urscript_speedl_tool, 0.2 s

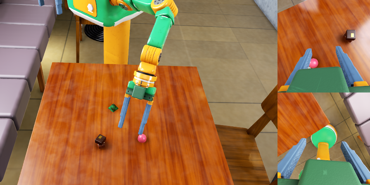R -275 478 919, 0 100 0, -81 0 58, 80. L 28 671 553, -20 82 -54, -94 -1 34, 54. Camera 1488, 5 69 73, 100 -8 0

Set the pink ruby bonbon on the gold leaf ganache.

speedl(in_tool([0.000, 0.000, 0.000, 0.00, 0.00, 0.00]), a=5) # right
rq_move(0) # right
speedl(in_tool([-0.085, -0.116, 0.004, 0.13, 0.00, -0.17]), a=5) # left
rq_move(77) # left
